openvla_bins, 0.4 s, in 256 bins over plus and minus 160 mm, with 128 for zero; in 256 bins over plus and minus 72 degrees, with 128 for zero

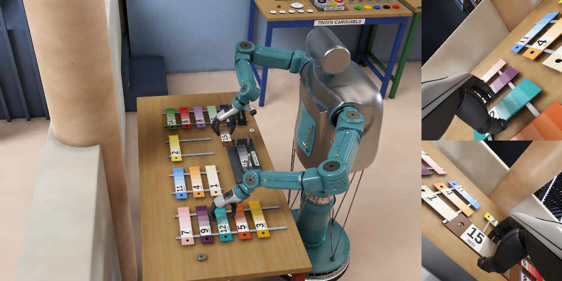R 61 -37 2030, -3 79 61, -99 7 -13, 40, tips 15 18 124, 22 73 125, 4 74 125. L 47 290 1740, -2 79 61, 99 -7 13, 51, tips 15 -14 125, 21 -80 125, 4 -80 125. Base. Camera 1333, 2 -79 -61

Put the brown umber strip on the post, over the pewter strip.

189 149 103 128 128 128 68 128 128 128 128 128 128 128 128 128 128 128 128 128 128 128 136 128 128 128 128 128 128 128 128 128 128 128 128
